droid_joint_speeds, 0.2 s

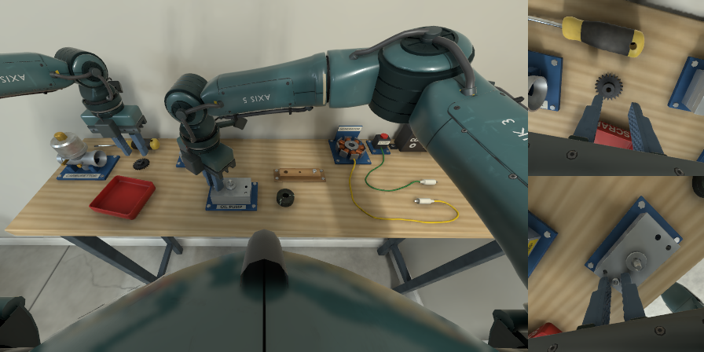R joints 97 -6 -103 80 -80 78 -59, 404 114 957, 0 0 -100, -60 -80 0, 15. L joints 108 52 -120 85 -77 75 -152, 510 341 961, -1 -1 -100, -1 -100 1, 34. Torso joints 412. Base. Head 0 50. Camera 106 0 1336, 64 0 -77, 0 -100 0

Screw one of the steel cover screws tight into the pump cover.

[-0.08, 0.02, 0.10, 0.02, -0.12, 0.08, -2.06, 0.86, 0.00, 0.00, 0.00, 0.00, 0.00, 0.00, 0.00, 0.69, 0.000, 0.000, 0.000, 0.00, 0.00, 0.00]
